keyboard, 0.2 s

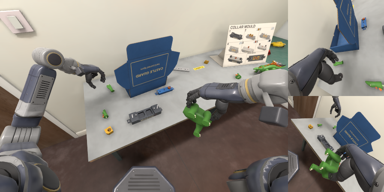R 202 311 202, 0 100 0, -71 0 71, 69, tips 13 6 124, 21 88 125, 4 91 125, -12 83 121, -28 85 109. L -255 385 433, 2 100 4, -52 4 -85, 44, tips 15 -18 124, 24 -76 125, 7 -76 125, -10 -40 66, -21 -39 60. Base. Head 0 49. Camera 1337, 0 75 66, 100 0 0

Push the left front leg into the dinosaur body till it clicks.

R> f4 s1 x15 L> f5
